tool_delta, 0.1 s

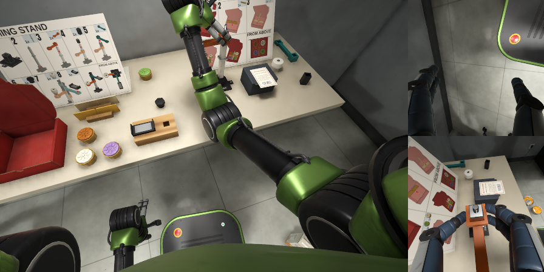R 71 353 628, 68 72 17, 27 -2 -96, 28, tips 0 -22 144, 12 23 146, -12 23 146. L -253 843 74, -8 92 38, 19 39 -90, 126, tips 0 75 145, 12 -74 147, -12 -74 147. Camera 1406, 0 86 51, 100 0 0

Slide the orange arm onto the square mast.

R475499525500500500485t500521492i500478492m500480493 L500500500500500500500i500500500m500500500
